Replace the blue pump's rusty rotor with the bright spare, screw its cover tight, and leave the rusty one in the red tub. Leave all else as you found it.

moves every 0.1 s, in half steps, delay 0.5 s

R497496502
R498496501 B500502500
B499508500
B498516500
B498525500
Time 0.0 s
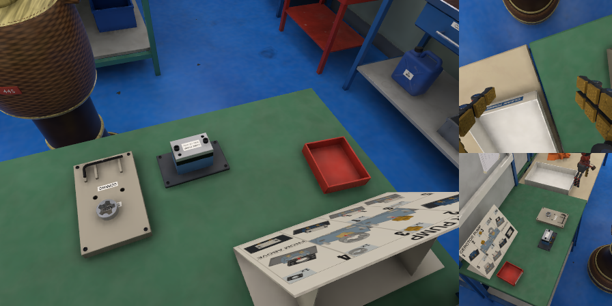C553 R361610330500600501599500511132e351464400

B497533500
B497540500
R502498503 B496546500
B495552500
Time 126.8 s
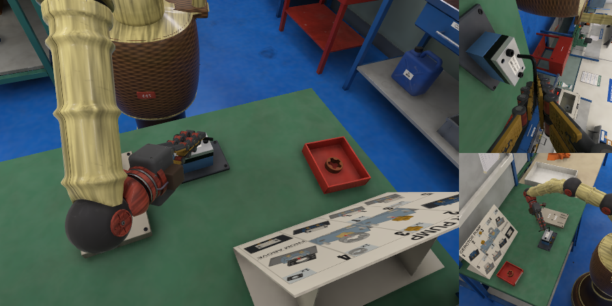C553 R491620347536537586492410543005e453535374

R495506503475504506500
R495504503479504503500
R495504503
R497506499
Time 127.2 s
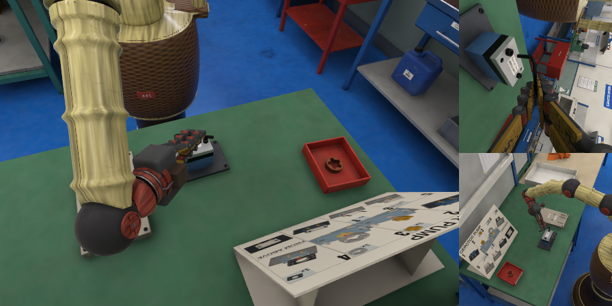C553 R491620347533537587490410542005e454536374

R497506499
R497504502
R493502504
R491502505
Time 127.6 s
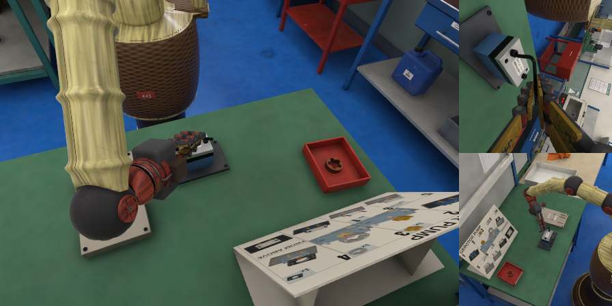C553 R491621348534547581493415552005e453529378

R491502505499502498500
R494502501499508503500
R493504497500518504500
R492506495501522506500
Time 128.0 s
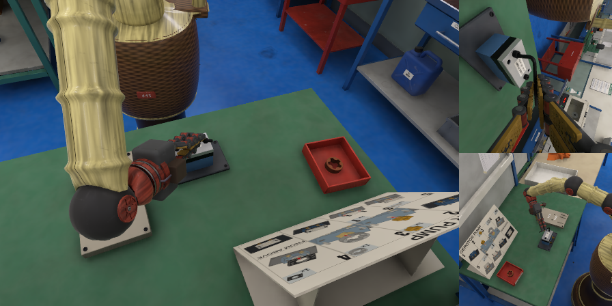C553 R491622347533547582493415552005e453530377

R492506495501524506500
R492508495501522506500
R492508495501522506500
R492508495501522506500
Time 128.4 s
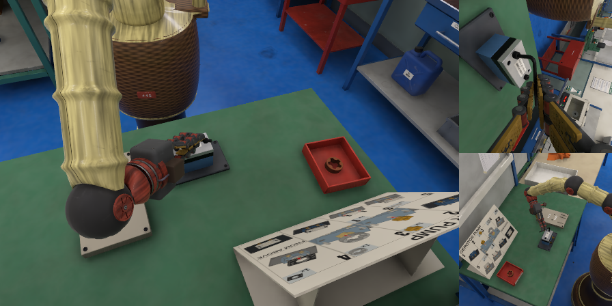C553 R490622347535547581495415552005e452530377

R492508495499522505500
R490508495499524505500
R490508495500522504500
hold
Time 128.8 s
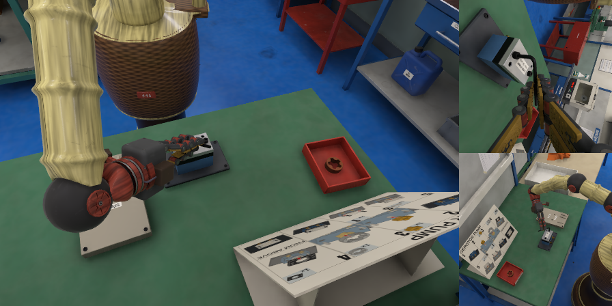C553 R490623345548547574508414550005e447527378

R494502501499504503500
hold
hold
R499500503501496502500
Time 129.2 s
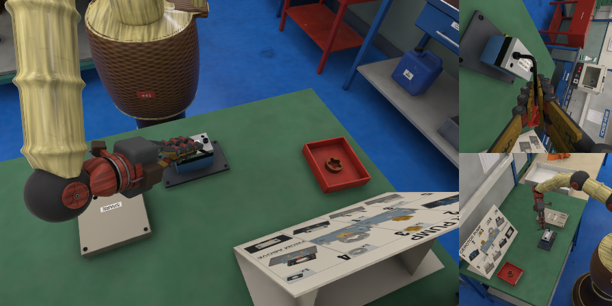C553 R489624343556549567519414547005e444525380

R502502503503494505500
R504504502504496507500
R501504502501500506500
R493502497501510502500
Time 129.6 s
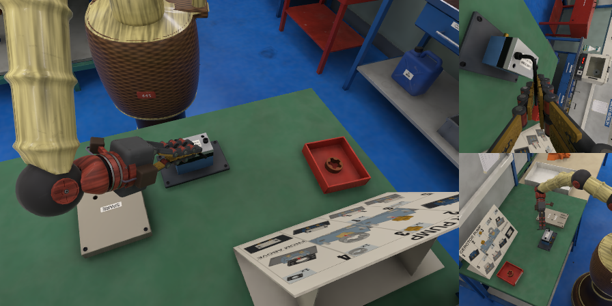C553 R488625343560549563524414545005e442524381

R489502493500522500500
R485500490497528499500
R483500491497528499500
R483500491497528499500
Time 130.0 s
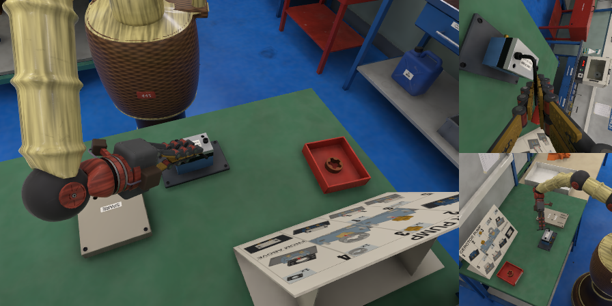C553 R489625343556549566526413542005e444525379

R480500491498528501500
R480500491498528501500
R479500492498528501500
R477500493498528501500
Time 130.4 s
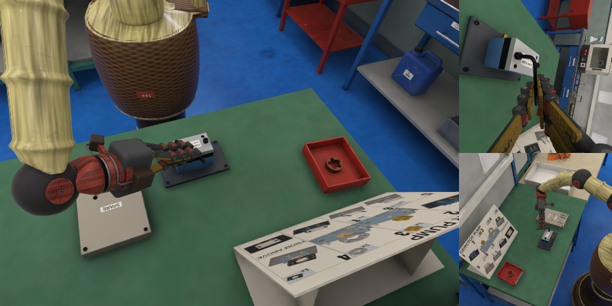C553 R488625341565549557533413537005e439522382

R477500493498526501500
R481500495497516502500
hold
hold
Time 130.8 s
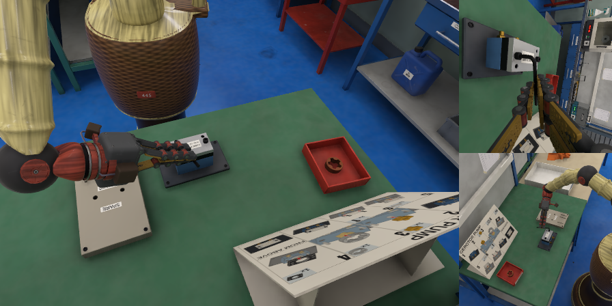C553 R485626340576549544539413530005e434518386

R484500496498510501500
R476500496498520501500
R474500495497526502500
R472500496498524504500
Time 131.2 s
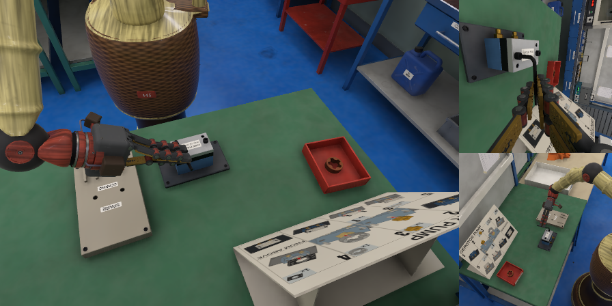C553 R484626339581549531543413524005e432515389

R472500496499524503500
R471500499499524503500
R471500499499524503500
R469500500499524503500
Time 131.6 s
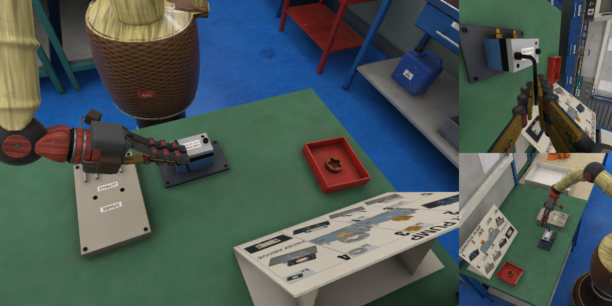C553 R482626339584549524545413519005e429512392

R468500501499524503500
R469500502500524504500
hold
hold
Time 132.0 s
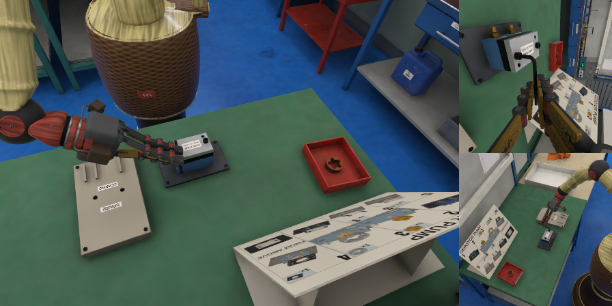C553 R480626339587549508548413511005e427508397

R479500501499500503500
hold
hold
R491498501499496503500
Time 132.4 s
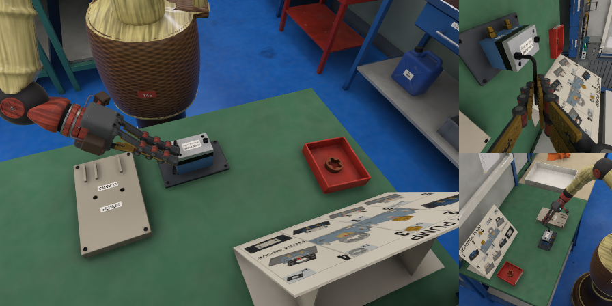C553 R478626339587549493549413503005e426505401

R501498502500492500500
R504496502500488500500
R504496502500486500500
R503490501498490501500
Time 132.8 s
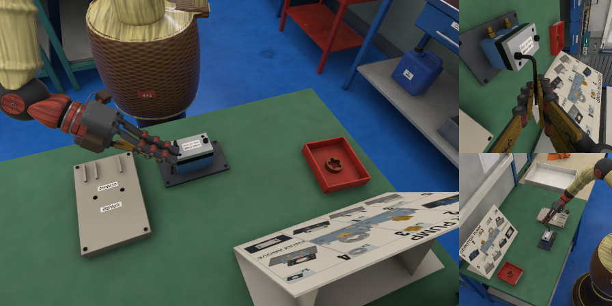C553 R478626339587548493549413502005e426505401

R501484502
R499476503
R499472503
hold
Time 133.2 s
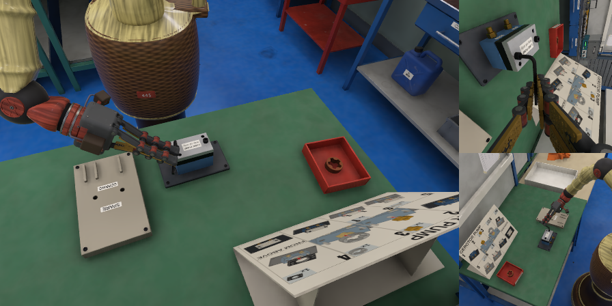C553 R478626339588548497548412504005e426506400

R500490500
hold
hold
R498490504500498500500
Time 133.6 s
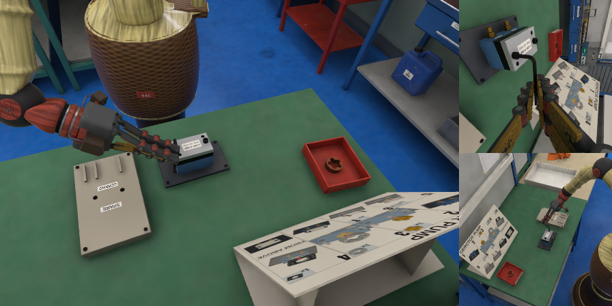C553 R479623339587549500548413507005e427504401

R496484505499498503500
R490478506496492512500
R481476511490484522500
R471480513486474534500
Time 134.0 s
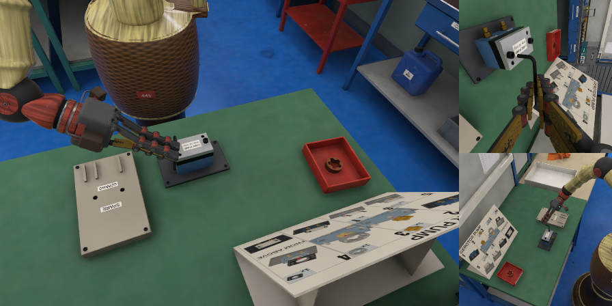C553 R479621339587549500548413507005e427504401

R463488515484468543500
R458492516481464549500
R456492517482464551500
R456490517481462554500
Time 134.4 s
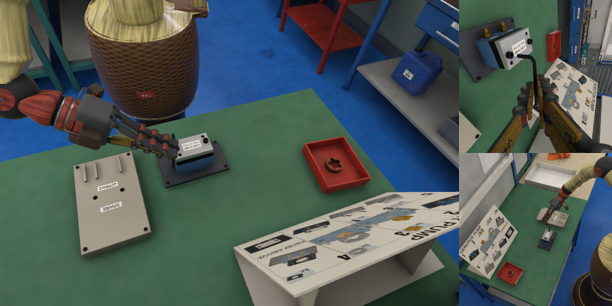C553 R478619339586551502551414509005e428502403

R455492518481462554500
R455490515478462553500
R456492517479464550500
R456496517478462546500
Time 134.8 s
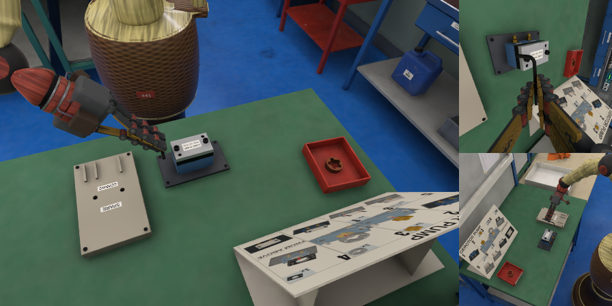C553 R470617342564576511570437534005e433491412

R455502515476460538500
R457514514473454525500
R458524516471448513500
R456532517471444506500
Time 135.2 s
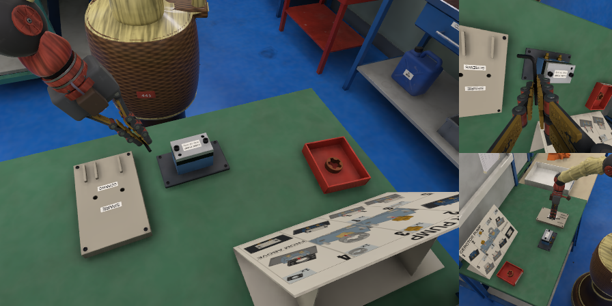C553 R462616345534593512575466557005e438485419

R456534517471442501500
R458536516469442500500
R458534516469444500500
R461532517471448501500
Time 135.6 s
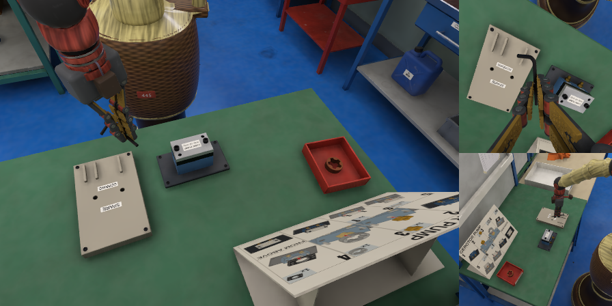C553 R453617348507600500560496580005e442481428

R463530515473450502500
R464530514475452501500
R466532513475452501500
R474532511477456500500
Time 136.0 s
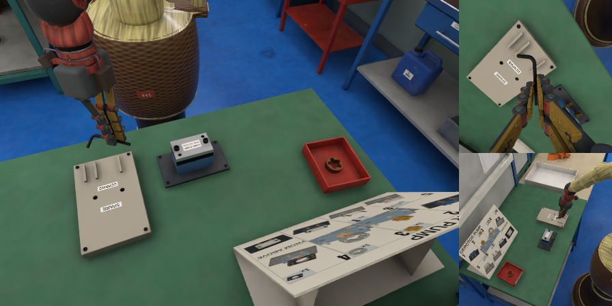C553 R445625351510598482523515596005e438481435

R484534505481468500500
R493532497488480500500
R500528493
R505520492
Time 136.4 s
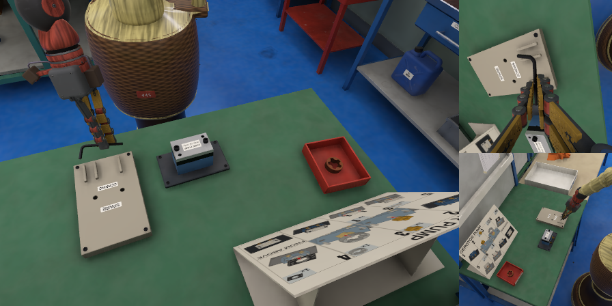C553 R437633353520592468484536592005e433491444

R507516496
R505510497
R503506498
hold
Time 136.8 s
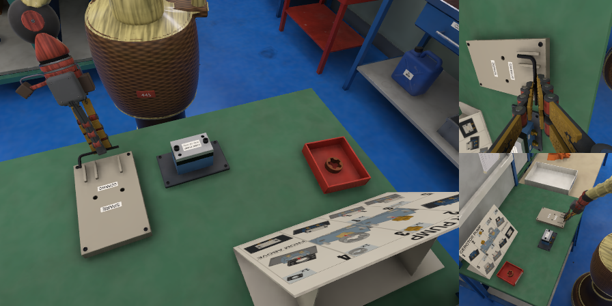C553 R434640353528588463466546582005e431501446

hold
hold
R499498503500500500510
R498498501500500500509
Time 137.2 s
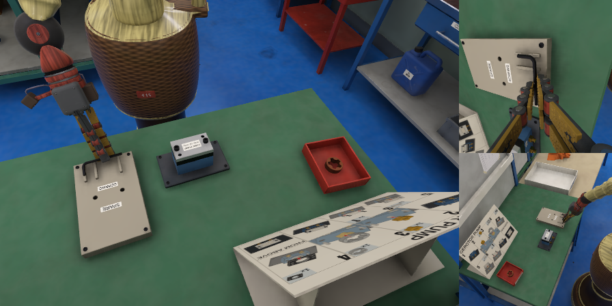C553 R436643352528588463466546582005e431504445

hold
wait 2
R499498503
hold
hold
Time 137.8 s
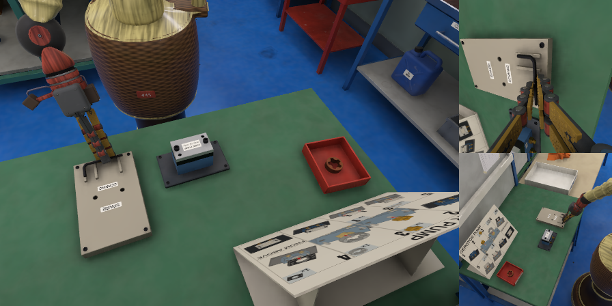C553 R436644352528588462466546582005e431504445

R499496503
R499492505
R495482508
R491472512
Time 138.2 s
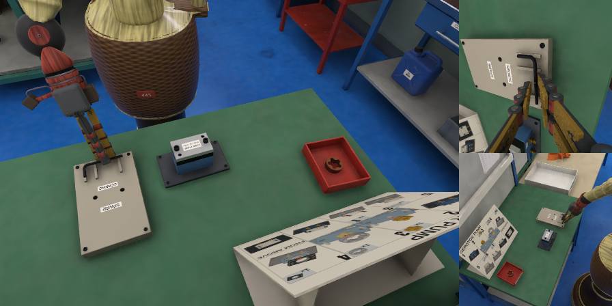C553 R436644352528588462466546582014e431504445

R491460512
R492450514
R494436506500500500540
R496424505500500500540
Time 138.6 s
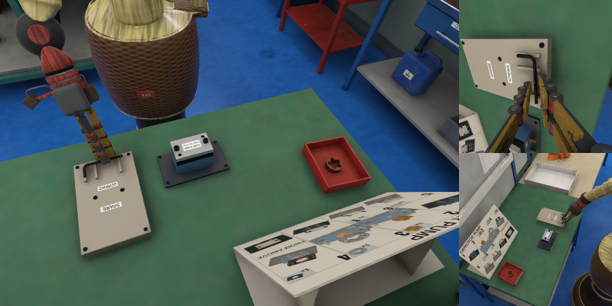C553 R436643352528588462466546582015e432504445

R499418503502500499540
R498420501502500499540
R500434500502500499540
R500454500500498500534
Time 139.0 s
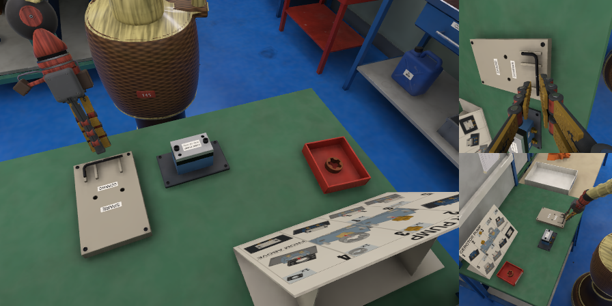C553 R434633354528588462467546582015e432498452

R498474501
R498488501500500500500
hold
hold
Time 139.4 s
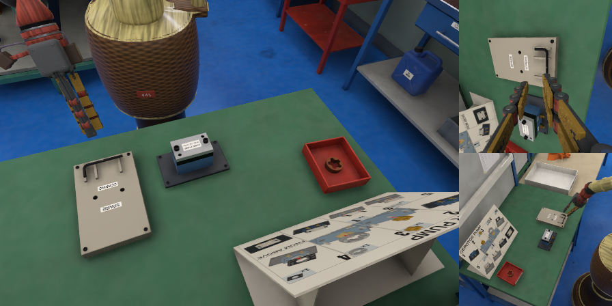C553 R434618355528588462467546583034e434490459

hold
hold
hold
hold
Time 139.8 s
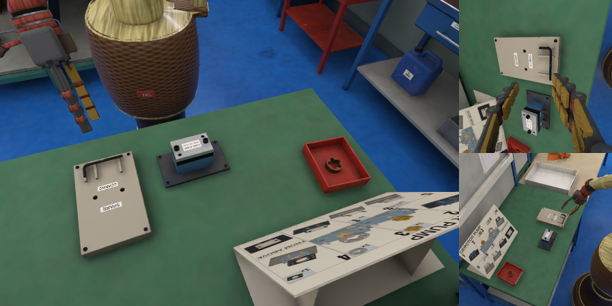C553 R434615354528588462467546582060e434489460

hold
hold
hold
hold
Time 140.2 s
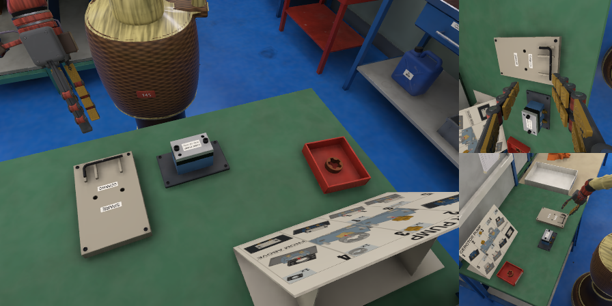C553 R434615354528588462466546582060e434489460

hold
hold
hold
hold
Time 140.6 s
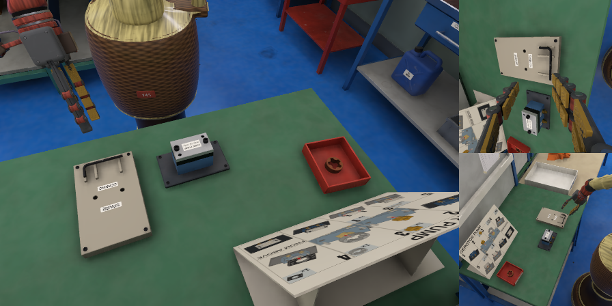C553 R434615354528588462466546582060e434489460

done
